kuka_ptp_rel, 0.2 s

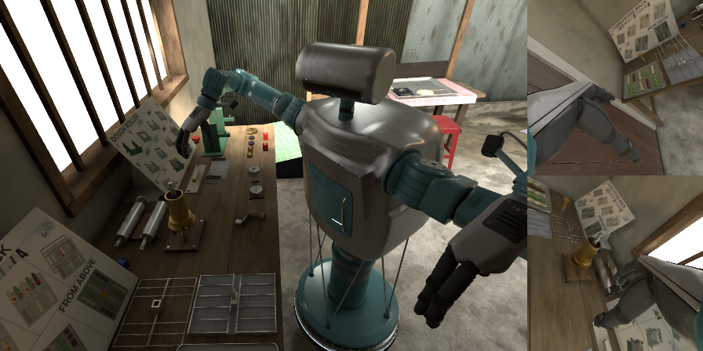R joints 150 78 -107 130 89 -75 43, 461 -293 212, 4 1 -100, 98 19 4, 77, tips 15 1 124, 21 92 125, 4 93 125. L joints -61 82 135 119 105 -109 25, 328 440 306, 0 0 -100, -100 0 0, 96, tips 15 12 123, 21 -106 124, 4 -106 125. Torso joints 184. Base. Camera 631 523 642, -36 -74 -56, -88 47 -6

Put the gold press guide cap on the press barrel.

R: PTP_REL {A1 1.40, A2 11.02, A3 2.51, A4 3.16, A5 1.96, A6 -4.79, A7 -7.74}
R: GRIP(76.6)
